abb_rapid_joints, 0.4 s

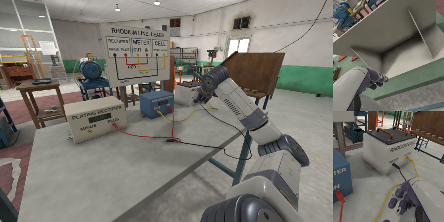R joints 121 108 -81 105 59 -93 72, 362 -678 93, 46 5 -89, 19 -98 4, 11, tips 17 29 106, 18 65 108, 7 44 74, -10 40 66, -21 39 59. L joints 6 101 44 114 103 -97 31, 378 393 177, 0 0 -100, -100 0 0, 96, tips 15 12 123, 21 -106 124, 4 -106 125, -13 -107 122, -28 -104 102. Torso joints 388. Head -55 23. Camera 102 -76 336, 52 -76 -39, -82 -57 0
T_ROB_R: MoveAbsJ [121.4,107.5,-80.8,105.1,58.9,-93.0,72.5], vmax, fine, tool0;
T_ROB_R: g_MoveTo 10.8;
T_ROB_R: Set_thumb [17.0,28.5,106.5];
T_ROB_R: Set_index [17.8,64.9,107.8];
T_ROB_R: Set_middle [6.6,43.8,74.4];
T_ROB_R: Set_ring [-9.6,40.2,66.1];
T_ROB_R: Set_little [-21.3,39.4,59.2];
T_ROB_L: MoveAbsJ [5.7,100.7,44.0,113.9,103.4,-97.3,31.4], vmax, fine, tool0;
T_ROB_L: g_MoveTo 96.0;
T_ROB_L: Set_thumb [15.0,12.0,123.1];
T_ROB_L: Set_index [21.1,-105.6,124.2];
T_ROB_L: Set_middle [4.0,-106.2,125.3];
T_ROB_L: Set_ring [-12.6,-106.9,121.5];
T_ROB_L: Set_little [-28.2,-104.4,102.2];
Set_torso [388.4];
Set_head [-55.2,23.2];

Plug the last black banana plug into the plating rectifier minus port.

T_ROB_R: MoveAbsJ [125.1,111.4,-78.5,122.2,73.1,-98.2,72.4], vmax, fine, tool0;
T_ROB_R: Set_thumb [17.0,28.4,106.5];
T_ROB_R: Set_index [17.8,65.6,107.7];
T_ROB_R: Set_middle [6.6,43.8,74.5];
T_ROB_R: Set_ring [-9.6,40.2,66.2];
T_ROB_R: Set_little [-20.9,39.6,59.4];
T_ROB_L: MoveAbsJ [5.6,100.9,44.0,113.7,103.5,-97.2,31.3], vmax, fine, tool0;
Set_torso [387.3];
